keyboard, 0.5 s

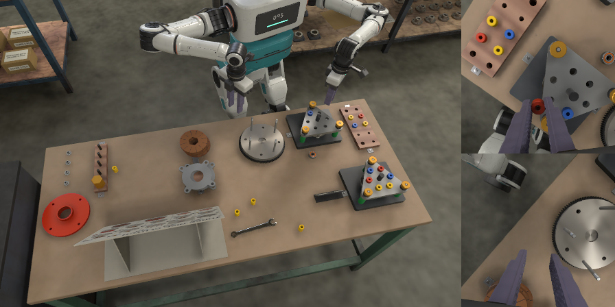R 20 994 860, 0 100 0, 70 0 -71, 37. L 402 1005 907, 1 100 0, -55 0 -83, 20. Base. Camera 1157, 0 84 54, 100 0 0

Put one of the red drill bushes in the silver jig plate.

L> a22 f28 s10 q6 x20
